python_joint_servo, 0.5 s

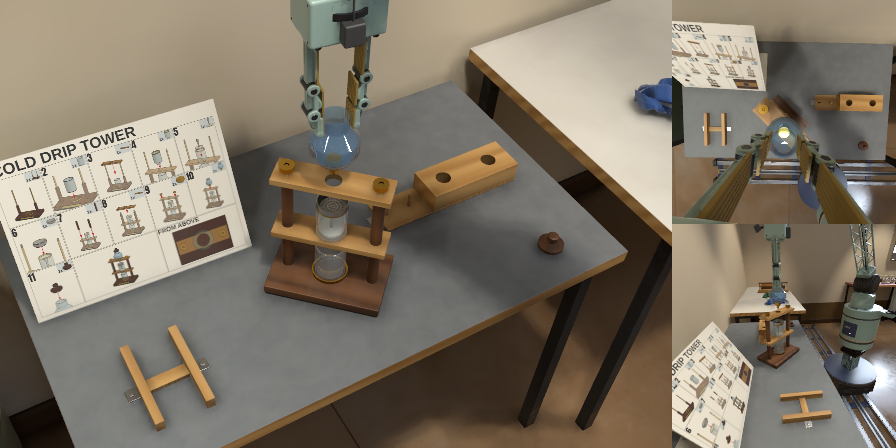R joints -1 29 84 0 68 36, 832 18 409, 0 0 -100, -57 -82 0, 47. Torso joints 27. Base. Camera 300 893 1275, 35 -58 -74, -84 -54 3
arm.servo_j([-0.024, 0.499, 1.460, -0.004, 1.185, 0.628])
arm.gripper.move(0.047)
torso.move(0.027)
base.move(0.000, 0.000, 0.000)

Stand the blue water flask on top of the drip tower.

arm.servo_j([-0.023, 0.500, 1.469, -0.001, 1.172, 0.626])
arm.gripper.move(0.037)
